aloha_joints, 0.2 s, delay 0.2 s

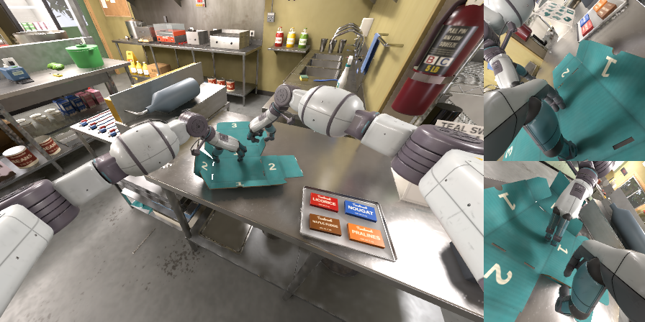R joints 102 30 -81 68 96 -62 -60, 894 -93 61, 23 -14 -96, 4 99 -14, 12, tips 24 33 133, 27 76 135, 9 54 89. L joints 84 37 -64 90 79 -57 -44, 803 59 24, 28 1 -96, -14 99 -3, 82, tips 19 -4 153, 28 -104 154, 6 -109 155. Torso joints 473. Base. Head 0 42. Camera 200 0 551, 75 0 -67, 0 -100 0
[1.464, 0.638, -1.112, 1.570, 1.374, -0.993, -0.762, 0.69, 0.019, -0.004, 0.153, 0.028, -0.104, 0.154, 0.006, -0.109, 0.155, 1.786, 0.516, -1.415, 1.181, 1.683, -1.079, -1.045, 0.10, 0.024, 0.033, 0.133, 0.027, 0.076, 0.135, 0.009, 0.054, 0.089, 0.473, 0.000, 0.000, 0.000, 0.001, 0.733]

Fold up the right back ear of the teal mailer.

[1.459, 0.630, -1.121, 1.554, 1.367, -0.990, -0.769, 0.69, 0.022, -0.008, 0.154, 0.029, -0.109, 0.155, 0.006, -0.109, 0.155, 1.782, 0.448, -1.403, 1.050, 1.733, -1.146, -1.104, 0.09, 0.024, 0.033, 0.133, 0.027, 0.076, 0.135, 0.009, 0.054, 0.092, 0.472, 0.000, 0.000, 0.000, 0.002, 0.733]
